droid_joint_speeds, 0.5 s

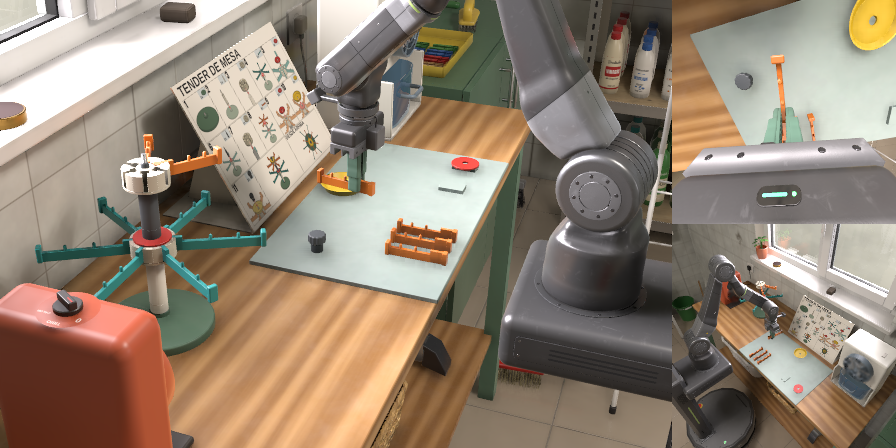R joints 10 38 98 0 44 -1, 486 -140 120, 1 0 -100, -15 -99 0, 5. Torso joints 537. Base. Camera 2 1255 859, 31 -82 -49, -94 -35 1

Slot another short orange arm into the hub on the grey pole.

[-0.31, -0.11, -0.58, 0.00, 0.70, 0.19, 1.00, 0.000, 0.000, 0.000, 0.000]
